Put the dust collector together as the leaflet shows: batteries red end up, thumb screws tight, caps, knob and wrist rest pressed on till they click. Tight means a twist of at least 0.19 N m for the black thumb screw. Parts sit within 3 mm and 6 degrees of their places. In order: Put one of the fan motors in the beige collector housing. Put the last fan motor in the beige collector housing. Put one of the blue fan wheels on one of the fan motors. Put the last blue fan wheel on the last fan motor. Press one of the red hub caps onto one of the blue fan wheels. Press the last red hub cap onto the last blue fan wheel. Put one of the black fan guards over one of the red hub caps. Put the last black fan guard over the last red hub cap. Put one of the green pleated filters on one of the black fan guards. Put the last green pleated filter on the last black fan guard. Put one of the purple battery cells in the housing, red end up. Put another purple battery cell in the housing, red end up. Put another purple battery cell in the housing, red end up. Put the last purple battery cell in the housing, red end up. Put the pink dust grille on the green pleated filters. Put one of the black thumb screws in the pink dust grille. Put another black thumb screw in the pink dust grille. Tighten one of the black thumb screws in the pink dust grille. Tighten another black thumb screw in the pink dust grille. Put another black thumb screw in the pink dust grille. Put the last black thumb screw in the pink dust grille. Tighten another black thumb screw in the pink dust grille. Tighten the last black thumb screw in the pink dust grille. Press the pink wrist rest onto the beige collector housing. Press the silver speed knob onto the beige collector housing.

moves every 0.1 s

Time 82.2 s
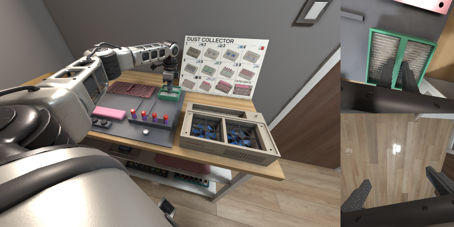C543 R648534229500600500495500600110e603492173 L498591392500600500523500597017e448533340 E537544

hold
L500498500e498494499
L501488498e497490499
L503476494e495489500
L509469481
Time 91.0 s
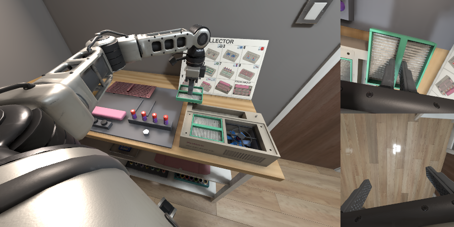C543 R648534229500600500495500600110e603492173 L523574360500600500524500597011e453526341 E537544

L538497453
L538499453
L538500453
L538502453500501500500
L538502453
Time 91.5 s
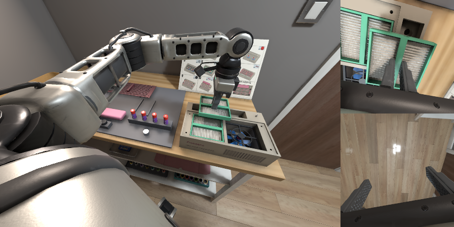C543 R648534229500600500495500600110e603492173 L543573335499600500525500597011e470524339 E537544

L538502454e537498490
L537502455e539498487
L534502457e537498485
L527502465e530499486
L520501476
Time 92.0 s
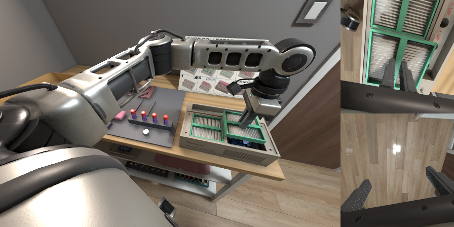C543 R648534229500600500495500600110e603492173 L560574314499600500525500597011e490524332 E537544

L510501487
hold
L500500500
hold
L500500500500500499500
L500504501502500497500
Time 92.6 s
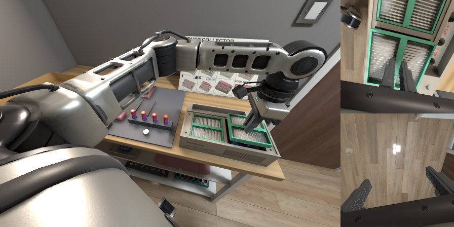C543 R648534229500600500495500600110e603492173 L562575312500600500525500597011e492524331 E537544

L501507501503500495500
L501508501502500495500
L500507500501500497500
L498505499501500499500
L497503499
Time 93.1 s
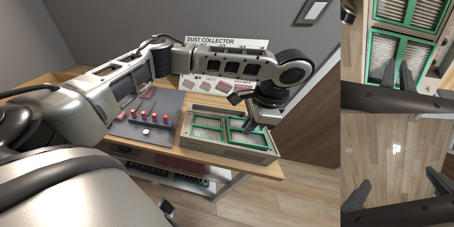C543 R648534229500600500495500600110e603492173 L562578312506600504524495597011e490526332 E537544

L498503499500500501500
L499504499498500502500
L500506500497500504500
L501507500497500504500
L501508500499500503500
